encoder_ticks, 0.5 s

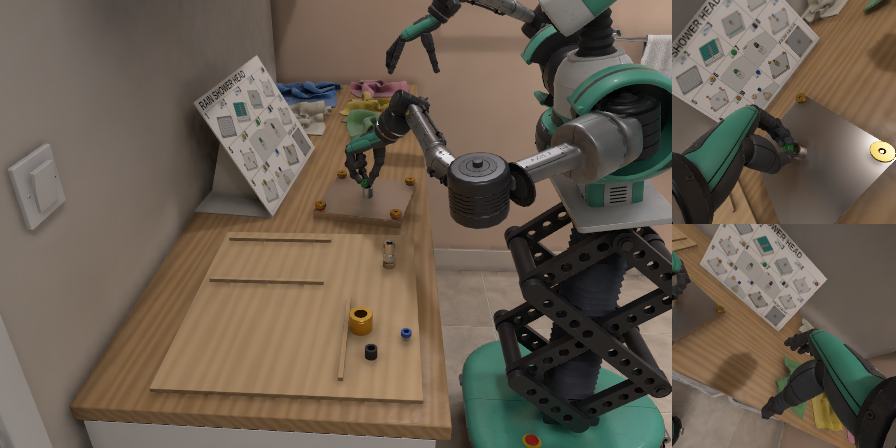R joints 75 99 -35 131 -88 80 -143, 400 -328 239, 0 0 -100, 100 0 0, 96, tips 15 -12 123, 21 106 124, 4 106 125, -13 107 122, -28 104 102. L joints 86 33 -79 111 51 -70 51, 508 -24 67, 3 -2 -100, -87 48 -4, 7, tips 13 -35 124, 23 -54 125, 6 -60 125, -10 -43 56, -22 -42 51. Torso joints 213. Base. Camera 446 1185 625, 10 -87 -49, -100 -10 -3
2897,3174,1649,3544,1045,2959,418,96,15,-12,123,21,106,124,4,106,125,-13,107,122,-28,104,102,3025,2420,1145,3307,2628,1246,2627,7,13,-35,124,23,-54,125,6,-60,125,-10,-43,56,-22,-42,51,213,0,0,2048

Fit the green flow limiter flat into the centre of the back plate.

2898,3174,1649,3544,1045,2959,418,96,15,-12,123,21,106,124,4,106,125,-13,107,122,-28,104,102,3023,2416,1145,3307,2626,1244,2628,0,15,-42,122,23,-53,124,6,-54,123,-10,-43,56,-21,-41,51,213,0,0,2048
